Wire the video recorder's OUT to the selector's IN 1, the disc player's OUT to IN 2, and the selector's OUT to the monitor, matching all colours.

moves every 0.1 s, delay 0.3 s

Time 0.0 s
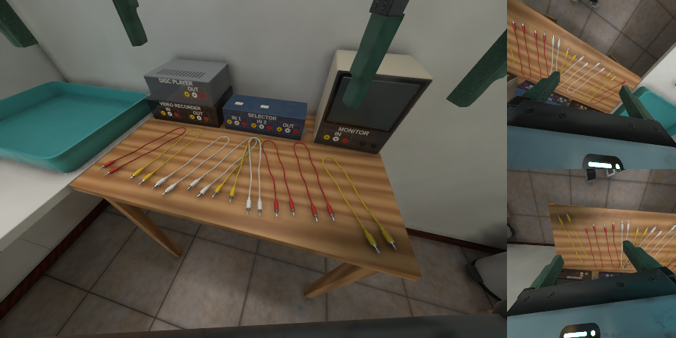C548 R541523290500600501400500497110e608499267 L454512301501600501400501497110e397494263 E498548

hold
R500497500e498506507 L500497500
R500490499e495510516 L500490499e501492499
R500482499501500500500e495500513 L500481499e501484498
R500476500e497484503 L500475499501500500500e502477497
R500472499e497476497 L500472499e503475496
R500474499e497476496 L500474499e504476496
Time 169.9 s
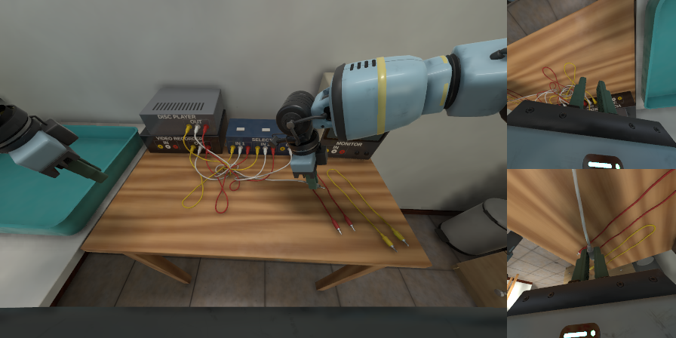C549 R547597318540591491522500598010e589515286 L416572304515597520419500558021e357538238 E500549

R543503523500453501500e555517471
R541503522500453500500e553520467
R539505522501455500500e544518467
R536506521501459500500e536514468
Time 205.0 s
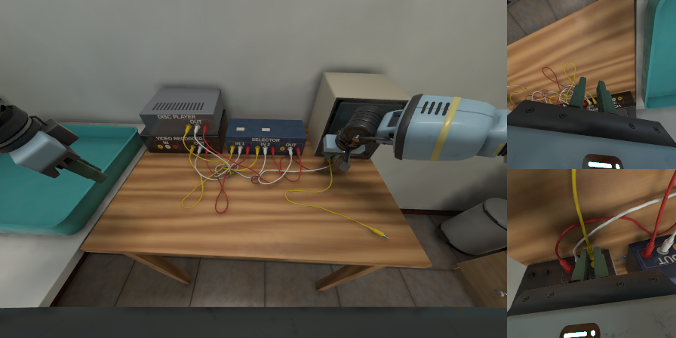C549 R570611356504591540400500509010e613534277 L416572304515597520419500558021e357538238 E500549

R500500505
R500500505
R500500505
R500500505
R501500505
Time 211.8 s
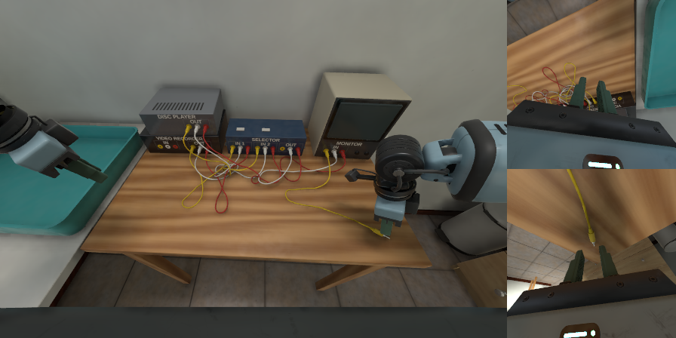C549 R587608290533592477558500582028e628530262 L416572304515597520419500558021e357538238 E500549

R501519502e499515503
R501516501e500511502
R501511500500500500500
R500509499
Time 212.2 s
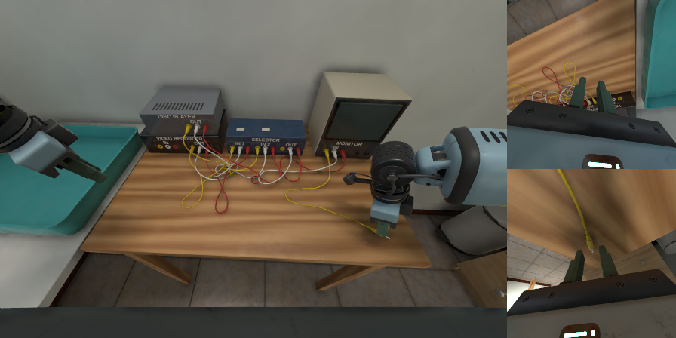C549 R588614291533592477558500582028e627533263 L416572304515597520419500558021e357538238 E500549

hold
hold
hold
R500503500500500500471
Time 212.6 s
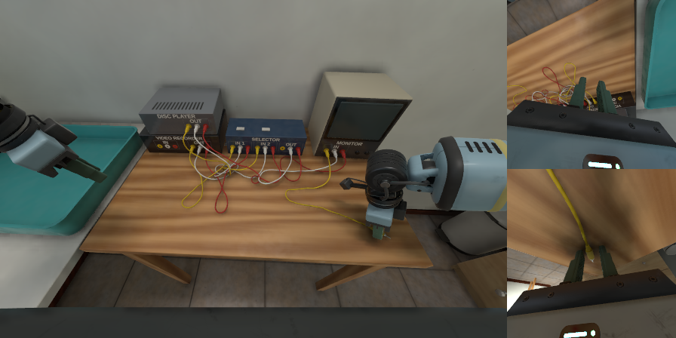C549 R588619291533591477558500582029e627536264 L416571304515597520419500558021e357538238 E500549

hold
R499503499499500501500
hold
R499497499
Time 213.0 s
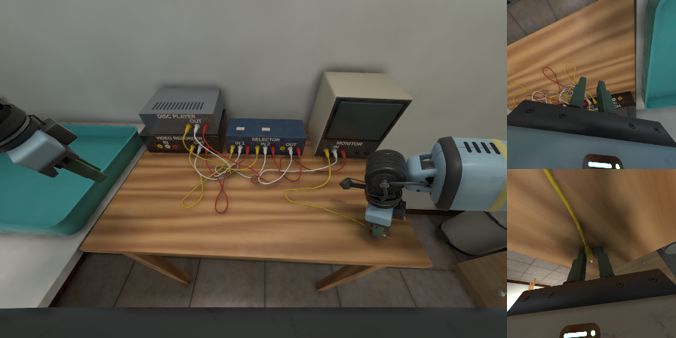C549 R588619292534591477558499582011e627536264 L416571304515597520419500558021e357538238 E500549

R498487501499498501500
R492475509500491500500
R483466520500481500500
R472467532500469500500e475479523
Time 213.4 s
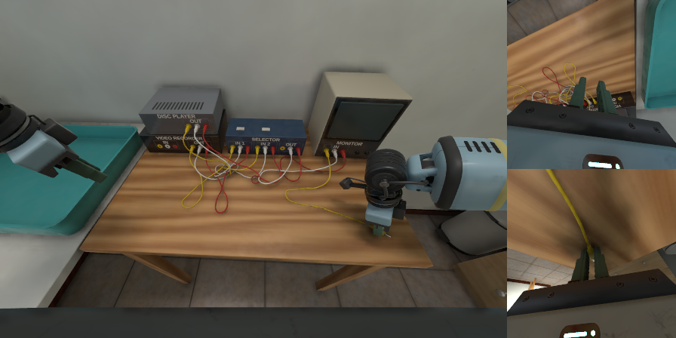C549 R588617292533591477557500582010e627535263 L416571303515597520419500558021e357538238 E500549

R464475542500460500500e468479528
R459484546501455500500
R456491547501454500500
R455495546500453501500
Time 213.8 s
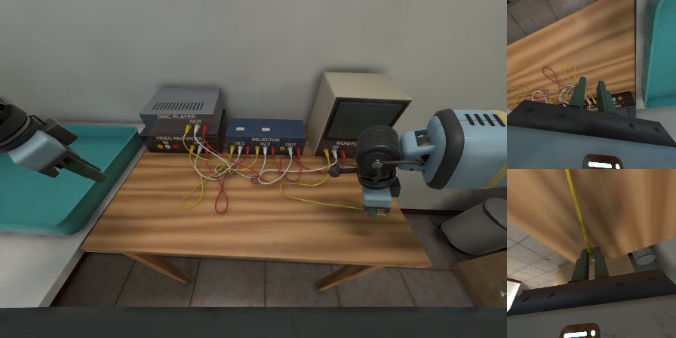C549 R579606302539591489526500596010e622530269 L416572304515597520418500558021e357538238 E500549

R454499545500453501500e471498518
R454502545501453501500e474500515
R453504545501453501500e476501513
R453507546501453501500
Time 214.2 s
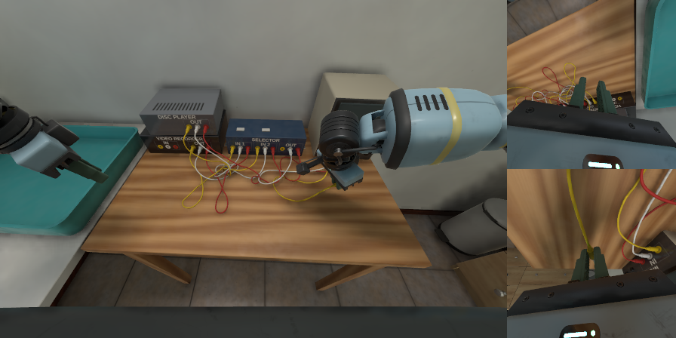C549 R558602324536591519451501587010e604526282 L416572304515597520419500558021e357538238 E500549

R453510547501454501500
R459514545500460501500
R470515540501470501500
R481515532501480501500
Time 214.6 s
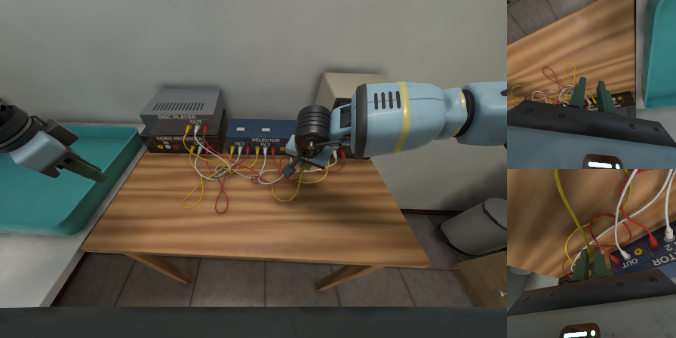C549 R540604342518591536410501544010e596527287 L416572304515597520419500558021e357538238 E500549

R491513523501490501500
R497509514500496501500
R500504506
R501501502
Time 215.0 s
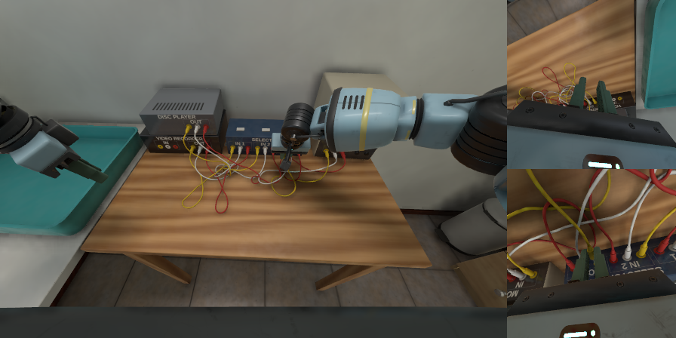C549 R528610357503591540400501506010e587534291 L416572304515597520419500558021e357538238 E500549

hold
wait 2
R501499502
R501499504
R500500504
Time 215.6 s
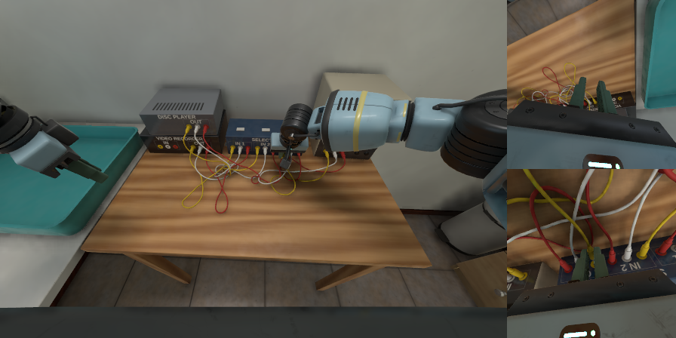C549 R528612360501591540400500504010e585537292 L416572304515597520419500558021e357538238 E500549

R500500504
R500500504
R500500504
R500500505
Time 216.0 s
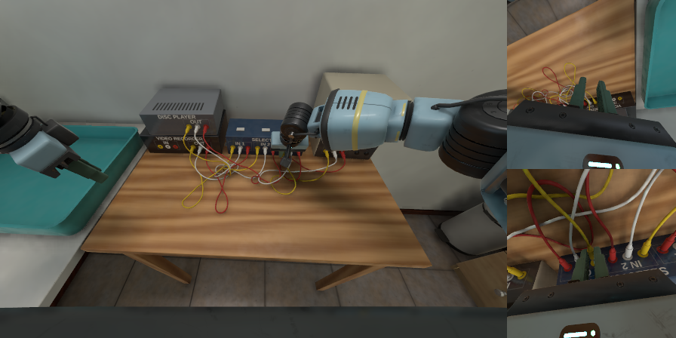C549 R528611361501592540400500504010e584537292 L416572304515597520419500558021e357538238 E500549

R500500506
R500500506
hold
R500500503501500500500
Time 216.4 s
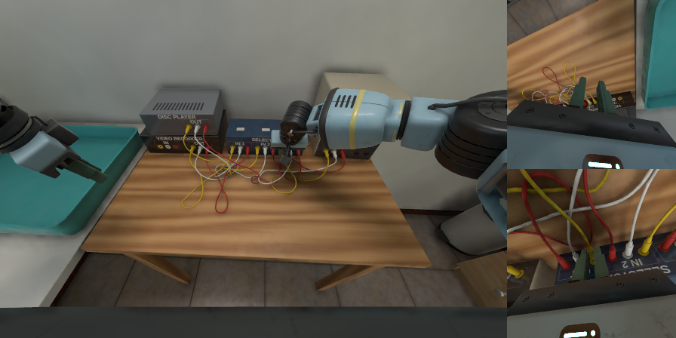C549 R528611363501592540400500504010e583538293 L416572304515597520419500558021e357538238 E500549

hold
R500500503
R500500506502500500500
R501501509503500500500
R501501512506500500500
R501502514507500500500
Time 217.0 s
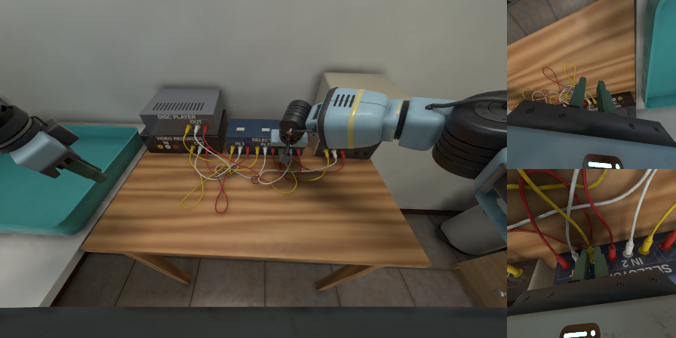C549 R528611364502592540400500504010e582538293 L416572304515597520419500558021e357538238 E500549

R501501514506500500500
R501501512
R501500512501500500500
R501500512498500500500
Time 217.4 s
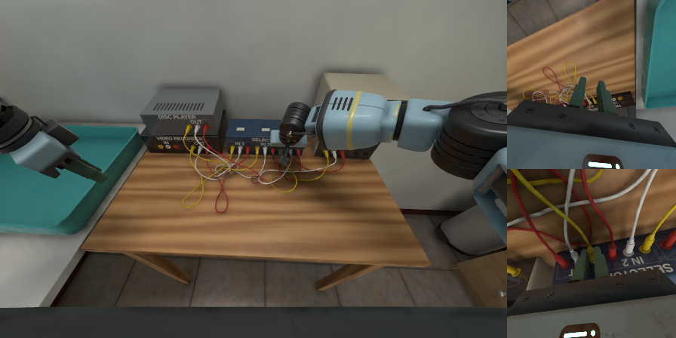C549 R528612366502590544400500504010e582539293 L416572304515597520419500558021e357538239 E500549

hold
hold
R501500512503499501500
hold
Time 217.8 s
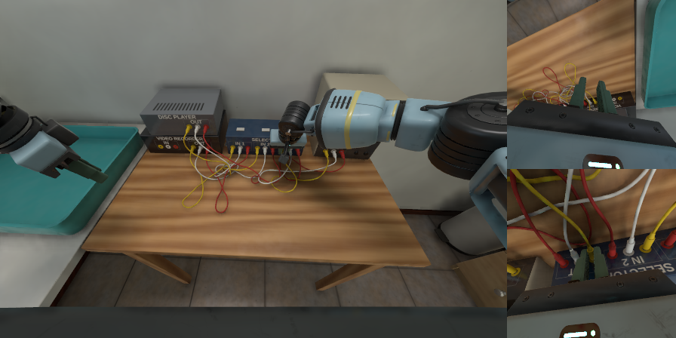C549 R528612366503592540400501505010e581539294 L416572304515597521419500558021e357538239 E500549

hold
R501500508502500500500
R500500504501500500500
R500500501
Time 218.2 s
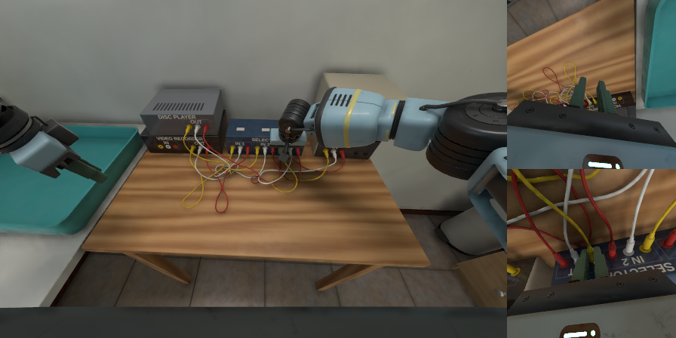C549 R528612366502592540400500505010e581539294 L416572304515597521419500558021e357538239 E500549

R500500499e502495499
R500500498
hold
hold
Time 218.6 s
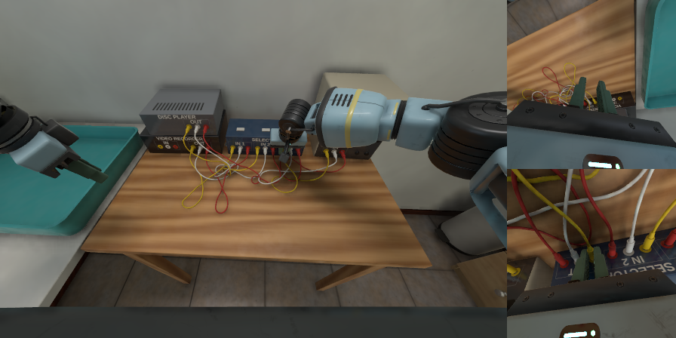C549 R528612365502592540400500505010e582538293 L416572304515597520419500558021e357538238 E500549

hold
R500500498500500500511
hold
hold
hold
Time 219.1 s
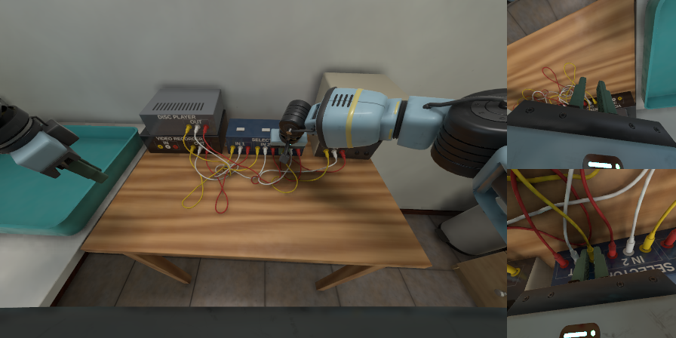C549 R528612365502591541400500505011e582538293 L416572304515597520419500558021e357538238 E500549

R500499500
R500493499
R501485497
R502477494
R504472493
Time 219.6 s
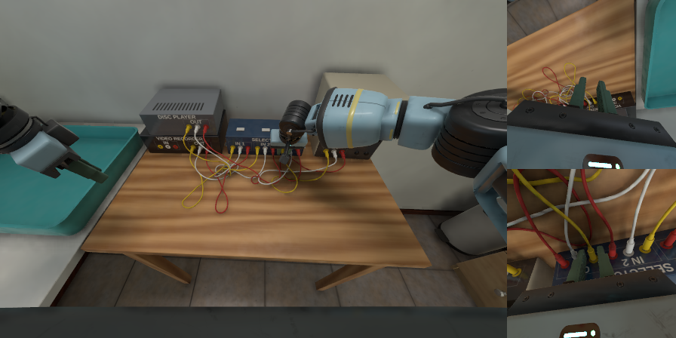C549 R528611364502591541400500505021e582537292 L416572304515597520419500558021e357538238 E500549

R504474493
R503480495
R502490497
R501497499
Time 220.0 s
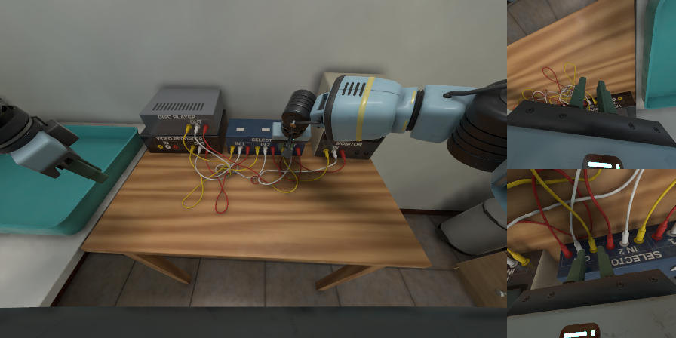C549 R529601362502591541400500505021e586531291 L416572304515597520419500558021e357538238 E500549

hold
hold
R501491495
R503480488
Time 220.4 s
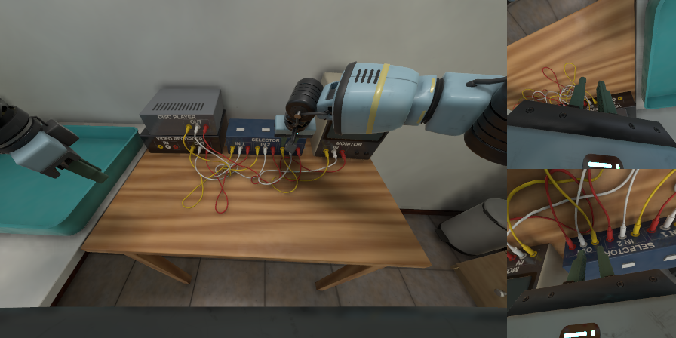C549 R530597361502591541400500505021e587529290 L416572304515597520419500558021e357538238 E500549

R510469478
R519465468
R529467461499500500500e540476474
R536472456
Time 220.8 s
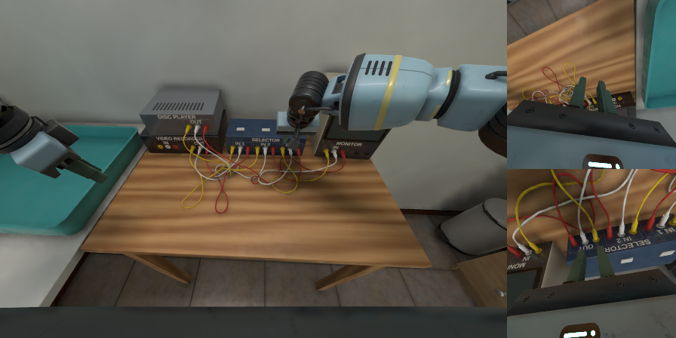C549 R532590356502591541400500505021e592524287 L416572304515597520419500558021e357538238 E500549

R540478452
R542483451
R543488451
R541491453
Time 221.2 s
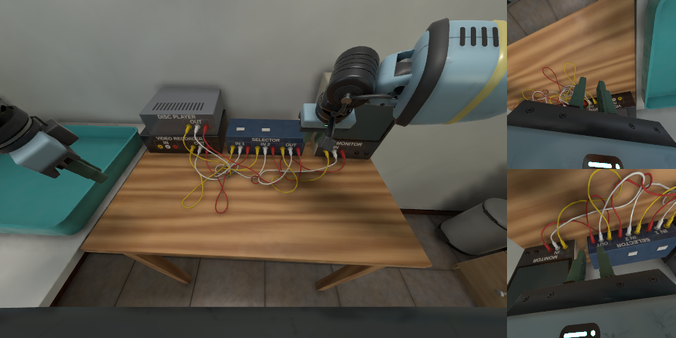C549 R546577338502591541400500504021e610516274 L416572304515597520419500558021e357538238 E500549

R536494458e536508458
R530497464e530513463
R522499473e522517473
R515501482
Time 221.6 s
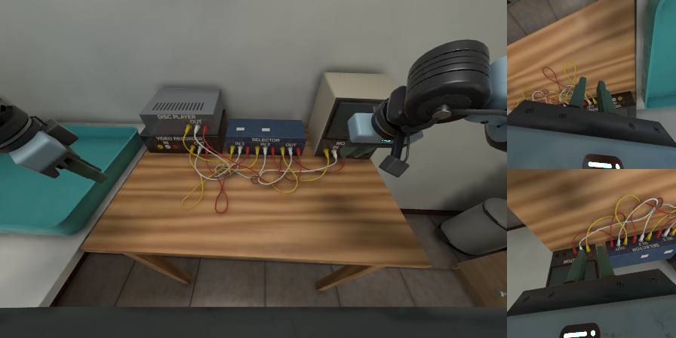C549 R563572318502591541400500504021e629519256 L416572304515597520419500558021e357538238 E500549

R508501491
hold
hold
R500500501500499500500
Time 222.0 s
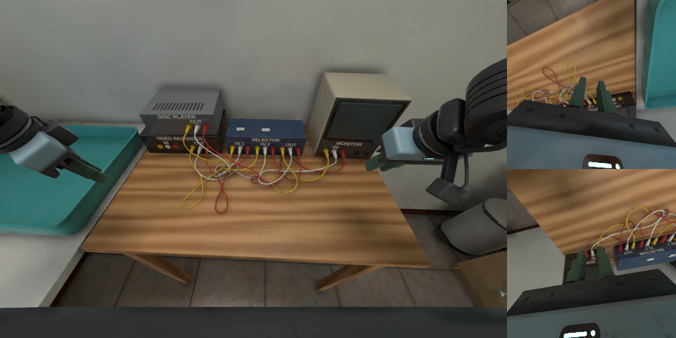C549 R570572310502591541400500505021e635524248 L416572304515597520419500558021e357538238 E500549

R500500500
hold
hold
hold
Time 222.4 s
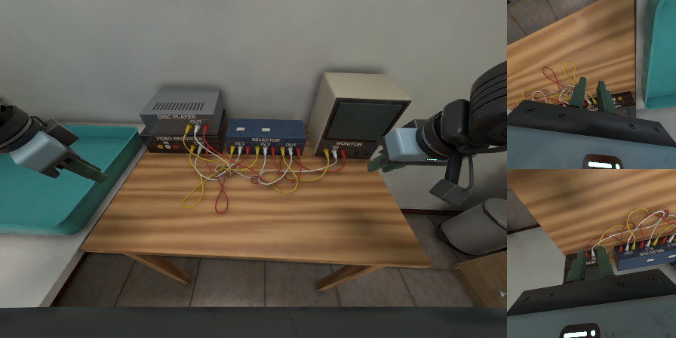C549 R570572309502591541400500504021e635524247 L416572304515597520419500558021e357538238 E500549

hold
hold
hold
hold
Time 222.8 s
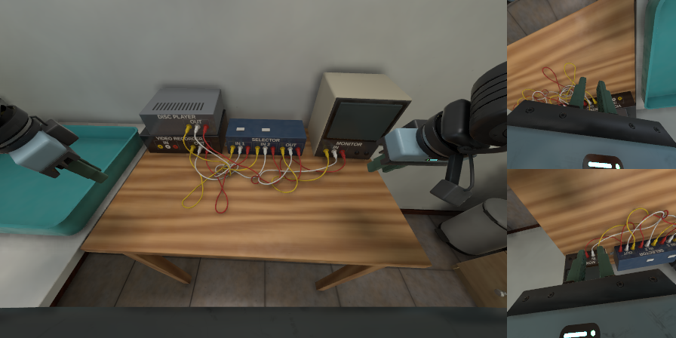C549 R570572309502591541400500504021e635524247 L416572304515597520419500558021e357538238 E500549

hold
hold
hold
hold
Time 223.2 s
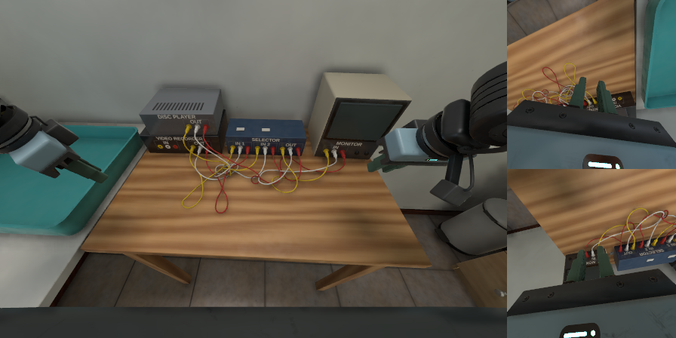C549 R570572309502591541400500504021e635524247 L416572304515597520419500558021e357538238 E500549

done
